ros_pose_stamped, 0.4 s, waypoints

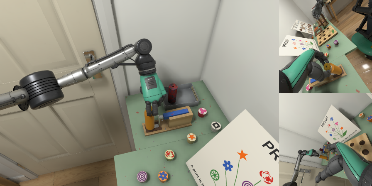R 440 -46 241, -13 99 10, 95 15 -26, 96, tips 15 -12 123, 21 106 124, 4 106 125, -13 107 122, -28 104 102. L 545 367 152, 0 1 -100, -7 100 1, 22, tips 15 -28 124, 24 -66 125, 6 -65 125, -10 -43 55, -22 -42 50. Base. Camera 473 -11 691, 7 65 -76, 98 -19 -7
right_pose: {position: {x: 0.4404, y: -0.0458, z: 0.2412}, orientation: {x: -0.507, y: -0.441, z: -0.411, w: 0.616}}
right_gripper: {position: 0.0960}
right_thumb: {thumb_x: 0.0149, thumb_y: -0.0120, thumb_z: 0.1231}
right_index: {index_x: 0.0211, index_y: 0.1056, index_z: 0.1242}
right_middle: {middle_x: 0.0039, middle_y: 0.1063, middle_z: 0.1253}
right_ring: {ring_x: -0.0126, ring_y: 0.1067, ring_z: 0.1216}
right_little: {little_x: -0.0281, little_y: 0.1044, little_z: 0.1022}
left_pose: {position: {x: 0.5445, y: 0.3670, z: 0.1517}, orientation: {x: 0.037, y: -0.999, z: -0.007, w: 0.001}}
left_gripper: {position: 0.0221}
left_thumb: {thumb_x: 0.0145, thumb_y: -0.0280, thumb_z: 0.1241}
left_index: {index_x: 0.0240, index_y: -0.0657, index_z: 0.1249}
left_middle: {middle_x: 0.0059, middle_y: -0.0645, middle_z: 0.1255}
left_ring: {ring_x: -0.0101, ring_y: -0.0434, ring_z: 0.0555}
left_little: {little_x: -0.0220, little_y: -0.0420, little_z: 0.0505}
base: {forward: 0.0000, left: 0.0000, turn_left: 0.000}

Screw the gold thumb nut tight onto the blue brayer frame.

right_pose: {position: {x: 0.4400, y: -0.0458, z: 0.2414}, orientation: {x: -0.507, y: -0.441, z: -0.411, w: 0.616}}
left_pose: {position: {x: 0.5442, y: 0.3660, z: 0.1511}, orientation: {x: 0.360, y: -0.933, z: -0.007, w: 0.000}}
left_gripper: {position: 0.0280}
left_thumb: {thumb_x: 0.0158, thumb_y: -0.0250, thumb_z: 0.1243}
left_index: {index_x: 0.0238, index_y: -0.0699, index_z: 0.1250}
left_middle: {middle_x: 0.0055, middle_y: -0.0680, middle_z: 0.1256}
left_ring: {ring_x: -0.0102, ring_y: -0.0437, ring_z: 0.0553}
left_little: {little_x: -0.0216, little_y: -0.0420, little_z: 0.0504}
base: {forward: 0.0000, left: -0.0002, turn_left: 0.000}
